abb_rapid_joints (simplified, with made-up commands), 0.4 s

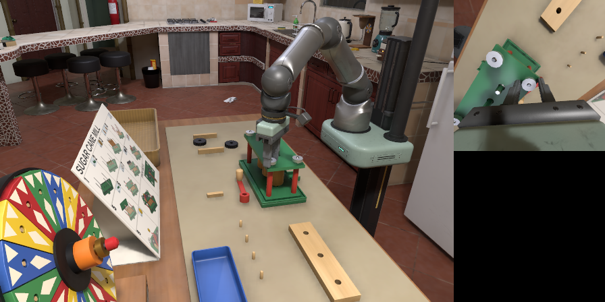R joints -28 46 19 65 -15 72 -88, 548 397 155, 0 0 -100, 71 70 0, 37. Torso joints 506. Base. Camera 854 1173 592, -20 -87 -45, -98 22 1
MoveAbsJ [-27.8,45.5,19.3,65.0,-14.6,71.8,-88.1], v10, fine, tool0;
g_MoveTo 37.1;
Set_torso [505.6];
Set_base [0.0,0.0,0.0];

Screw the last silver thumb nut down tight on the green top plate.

MoveAbsJ [-23.3,46.9,28.2,65.2,-21.4,72.7,-126.7], v100, fine, tool0;
g_MoveTo 31.1;
Set_base [0.0,-0.1,0.0];
